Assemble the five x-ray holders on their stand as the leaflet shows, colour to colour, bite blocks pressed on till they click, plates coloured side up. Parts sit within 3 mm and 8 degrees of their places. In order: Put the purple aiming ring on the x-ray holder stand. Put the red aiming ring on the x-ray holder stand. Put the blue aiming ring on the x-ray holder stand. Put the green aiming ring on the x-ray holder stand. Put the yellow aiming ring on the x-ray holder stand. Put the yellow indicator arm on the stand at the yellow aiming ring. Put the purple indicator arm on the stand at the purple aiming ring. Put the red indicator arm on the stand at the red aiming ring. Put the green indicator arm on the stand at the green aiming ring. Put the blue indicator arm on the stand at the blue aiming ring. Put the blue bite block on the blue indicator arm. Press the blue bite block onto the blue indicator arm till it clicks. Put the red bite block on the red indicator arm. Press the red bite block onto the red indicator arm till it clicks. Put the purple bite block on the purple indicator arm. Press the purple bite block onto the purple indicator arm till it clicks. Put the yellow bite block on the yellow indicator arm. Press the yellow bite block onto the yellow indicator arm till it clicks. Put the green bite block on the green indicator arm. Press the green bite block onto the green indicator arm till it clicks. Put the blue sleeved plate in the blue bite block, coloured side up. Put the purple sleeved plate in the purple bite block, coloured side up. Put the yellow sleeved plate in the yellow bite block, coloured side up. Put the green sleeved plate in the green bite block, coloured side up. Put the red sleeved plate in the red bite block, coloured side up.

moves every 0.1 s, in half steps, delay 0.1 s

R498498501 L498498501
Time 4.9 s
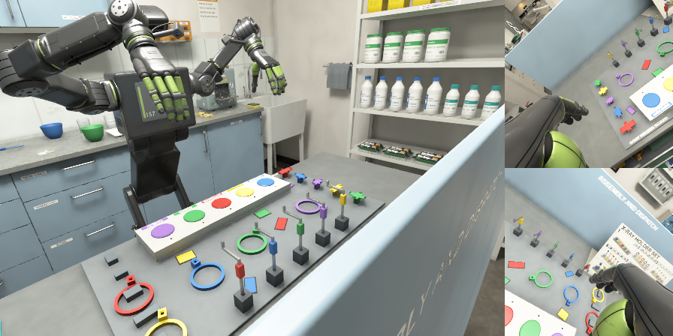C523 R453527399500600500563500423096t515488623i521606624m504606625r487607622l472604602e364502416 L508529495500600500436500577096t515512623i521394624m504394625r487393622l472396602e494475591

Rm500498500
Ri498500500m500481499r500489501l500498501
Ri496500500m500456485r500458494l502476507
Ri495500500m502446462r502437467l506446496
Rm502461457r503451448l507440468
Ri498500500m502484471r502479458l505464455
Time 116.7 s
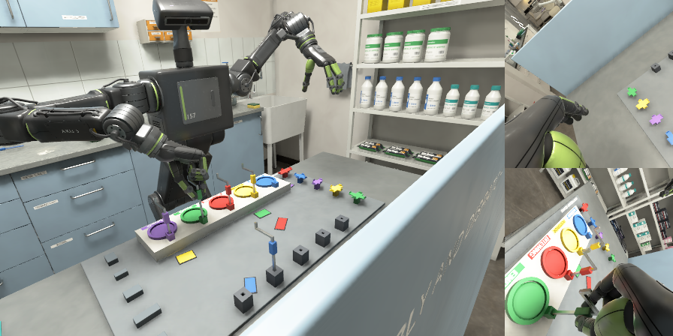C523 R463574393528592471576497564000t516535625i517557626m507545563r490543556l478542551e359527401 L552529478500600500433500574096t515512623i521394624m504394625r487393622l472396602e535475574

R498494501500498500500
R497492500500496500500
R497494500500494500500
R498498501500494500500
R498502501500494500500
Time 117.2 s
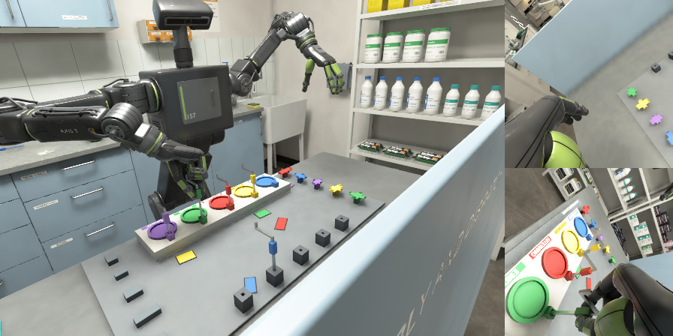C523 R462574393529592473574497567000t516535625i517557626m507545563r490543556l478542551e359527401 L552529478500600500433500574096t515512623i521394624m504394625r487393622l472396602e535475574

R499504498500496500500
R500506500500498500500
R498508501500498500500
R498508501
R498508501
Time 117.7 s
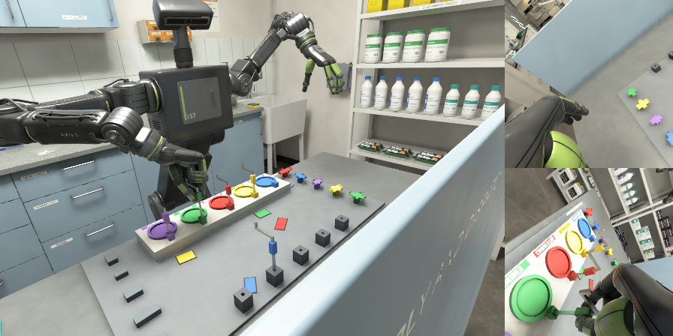C523 R462576393530592473572497569000t516535625i517557626m507545563r490543556l478542551e360528401 L552529478500600500433500574096t515512623i521394624m504394625r487393622l472396602e535475574

R500510503
R498510504
R497510502
R498508501
R498508501
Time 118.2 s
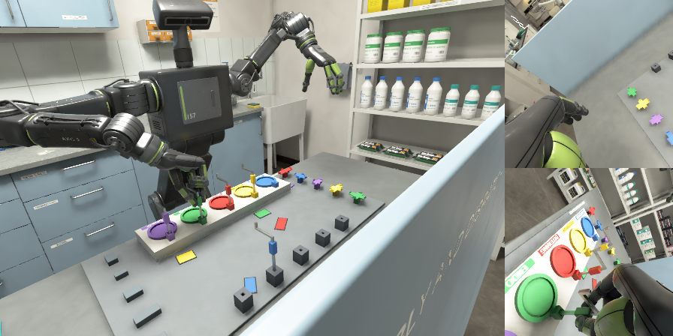C523 R462579393530592473572497569000t516535625i517557626m507545563r490543556l478542551e360528401 L552529478500600500433500574096t515512623i521394624m504394625r487393622l472396602e535475574

R500508503
hold
hold
Rt502514496i502485495
Rt501506498i501493498
Rt500499500i500501500
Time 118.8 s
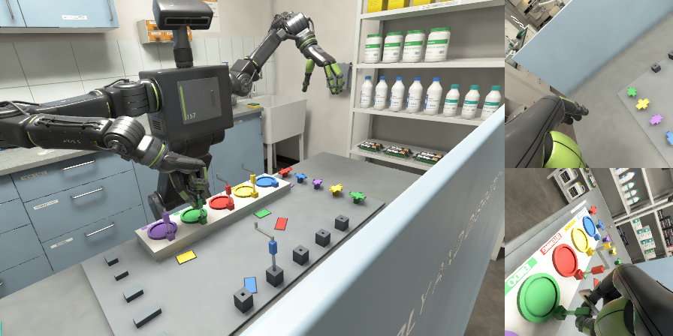C523 R462580393530592473572497569001t516535625i517557626m507545563r490543556l478542551e360529401 L552529478500600500433500574096t515512623i521394624m504394625r487393622l472396602e535475574

R498500501t500497500i500503500
Rt500496500i499504500
Rt500492499i499509499m500499503r500499502l500499501
Rt500495499i499507499m500500504r500498506l501498505
Rt499498500i499504500m500498505r500499505l500498504
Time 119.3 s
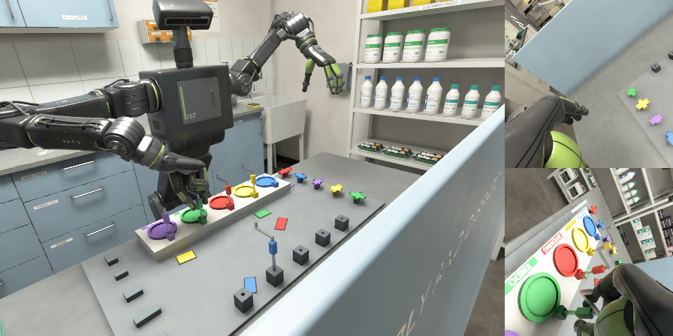C523 R462581393530592473572497569012t516527624i516565625m507544566r490542558l478541552e360529401 L552529478500600500433500574096t515512623i521394624m504394625r487393622l472396602e535475574

Rm499499507l501498504
Rr500500502l501498503
Rm500501504r500500502l501499503
Ri500499499r500500502
Rm500501502r500500502
Rt500499500i500501500r500500502l500500501
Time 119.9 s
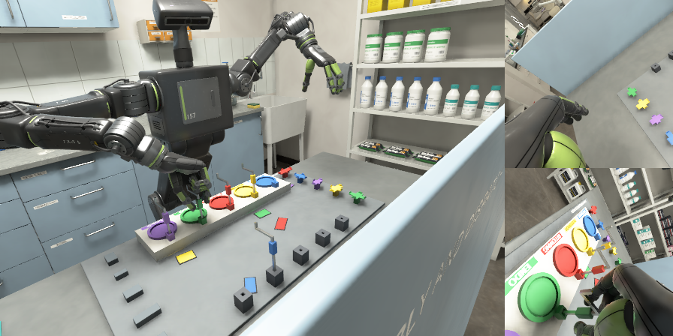C523 R462581393530592473572497569012t515528625i515566625m507544573r490541564l479538558e360529401 L552529478500600500433500574096t515512623i521394624m504394625r487393622l472396602e535475574

R495486506t500498500i500502500
R489468511r500499501l500501501
R485456514r500499501
R485454514
R498452501
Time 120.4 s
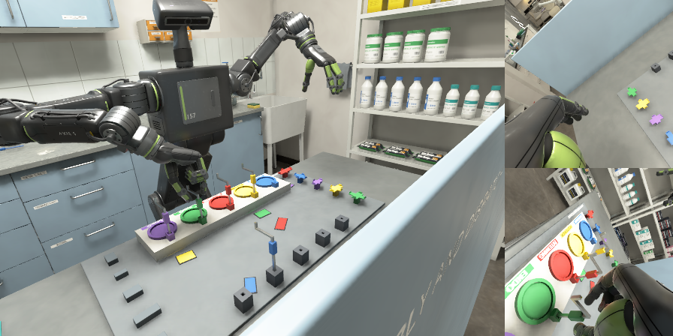C523 R460573395530592473572497569015t515526625i515567625m506544574r490540566l478539559e357527403 L552529478500600500433500574096t515512623i521394624m504394625r487393622l472396602e535475574

R518450484
R544462456497500500500
R569482432e572492459 Le500500500
R583498421497502500500e588494457
R586506416494502499500e595500462
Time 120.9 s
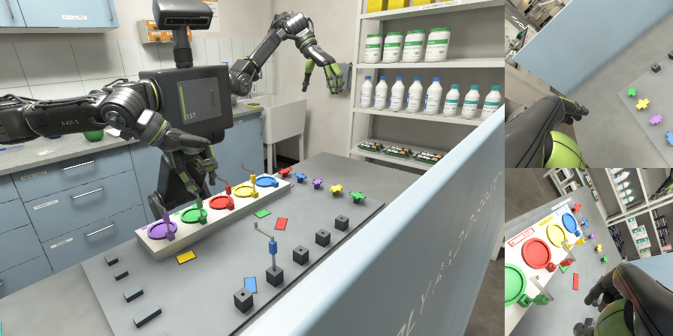C523 R473566382530591472573497569015t515526625i515567625m506544574r490540566l478539559e371525395 L552529478500600500433500574096t515512623i521394624m504394625r487393622l472396602e535475574

R585510417494502499500e600504469
R583510418496504498500e600506476
R576510426496504498500e598508483
R569512432494502499500e594508491
R554512446
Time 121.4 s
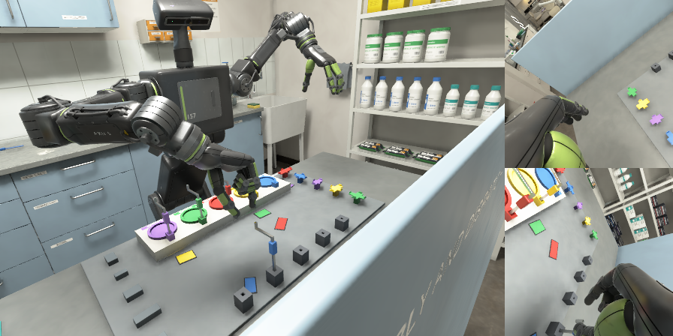C523 R495569360529590469574499568015t515526625i515567625m506544574r490540566l478539559e398527389 L552529478500600500433500574096t515512623i521394624m504394625r487393622l472396602e534476574

R537514463496502498500
R518512481
R504504492
hold
hold
